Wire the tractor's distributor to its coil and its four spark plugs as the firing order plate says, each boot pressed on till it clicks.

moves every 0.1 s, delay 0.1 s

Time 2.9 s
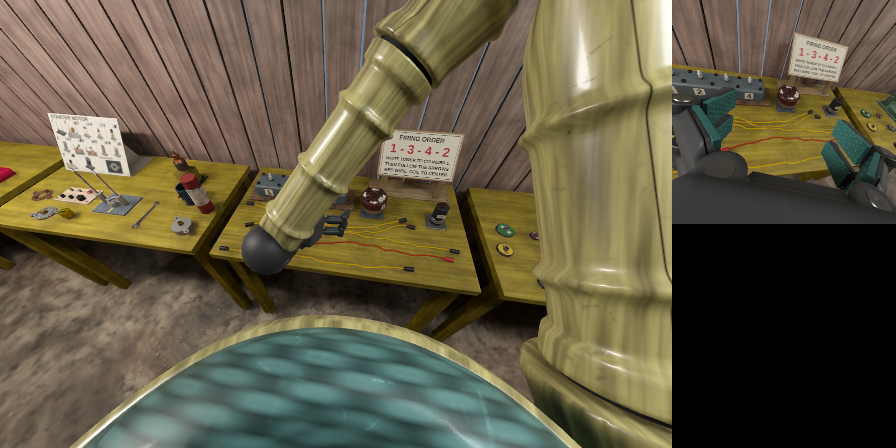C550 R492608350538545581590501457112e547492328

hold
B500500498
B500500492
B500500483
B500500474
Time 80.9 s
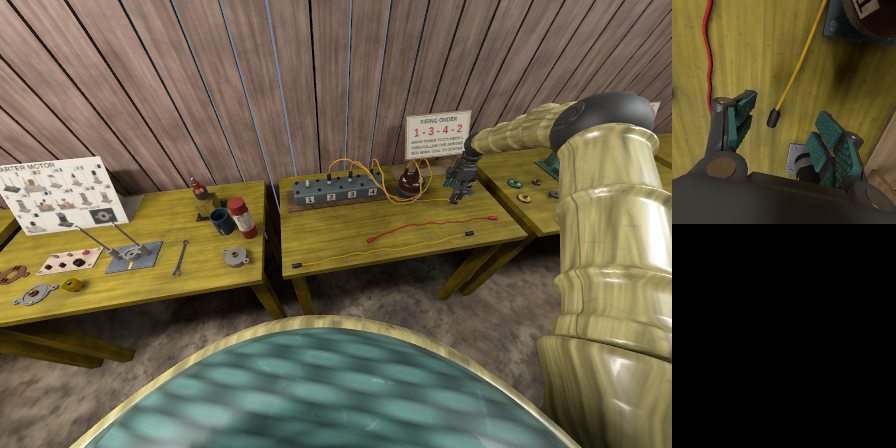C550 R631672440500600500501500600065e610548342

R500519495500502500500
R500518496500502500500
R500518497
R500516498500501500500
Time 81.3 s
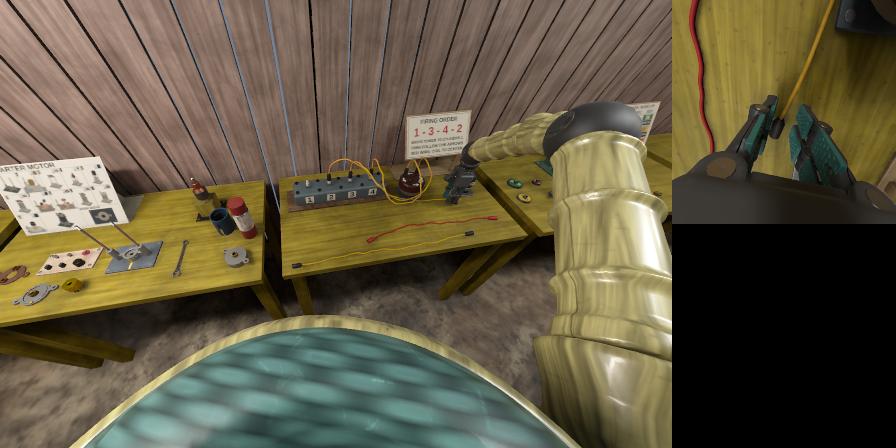C550 R631680438500600499504501600027e610552342

R500512500
R500507500
R499503499e503503499
R499502499500500500490
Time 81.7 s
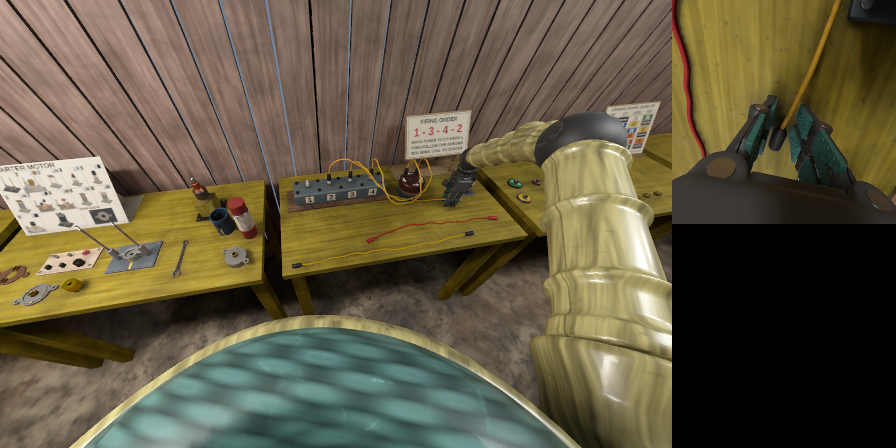C550 R631685438500600499504501600027e610556343

R500502500500500500473
hold
hold
hold
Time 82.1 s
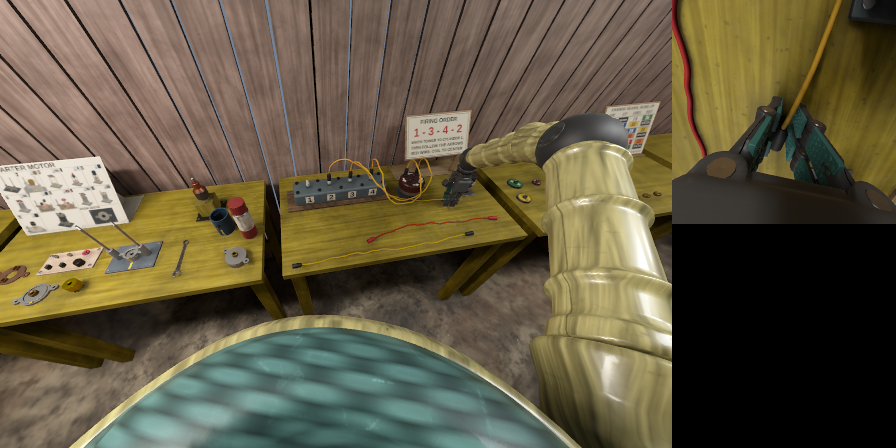C550 R631686438500600499504501600016e610557343

hold
R499498500500500501500
R499493500501501502500
R499484500502502506500
R498478499504503510500
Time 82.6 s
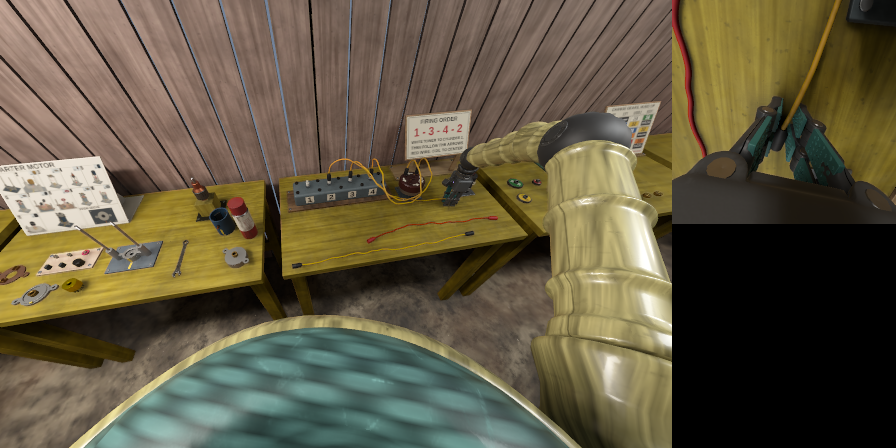C550 R631685437498600500505500600016e611556342

R497475499505505513500
R495474499506506515500
R493475498507506517500
R492474498507506517500
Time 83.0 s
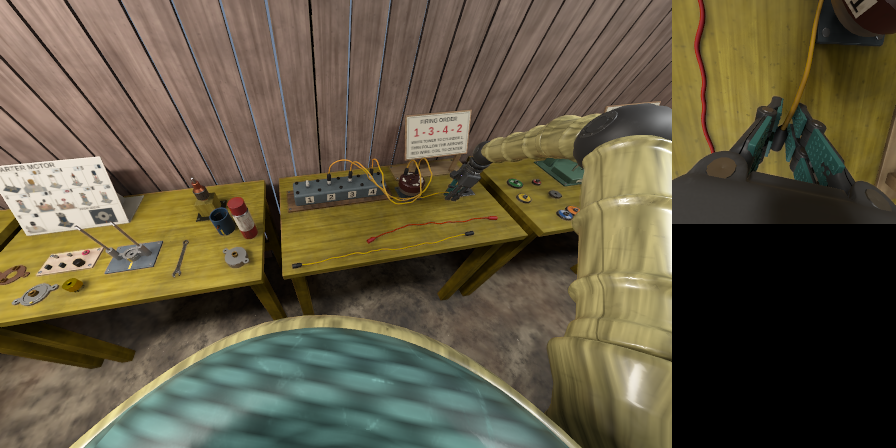C550 R630675437481598507512495599016e622550335

R490475497507506517500
R488476498507506517500
R487477498507506517500e533503473
R486477497506506518500e532507473
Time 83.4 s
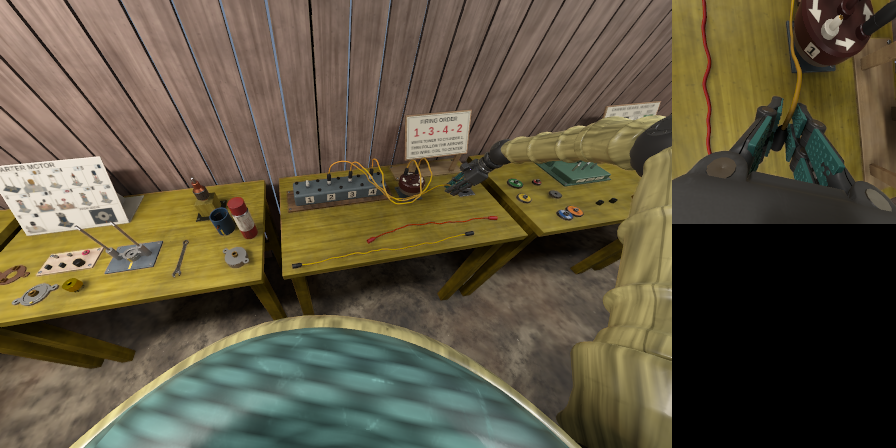C550 R625664437459589520524489597016e635547325

R484478496506506518500e530508473
R482480496507506517500
R481482497507506517500
R480483497507506517500
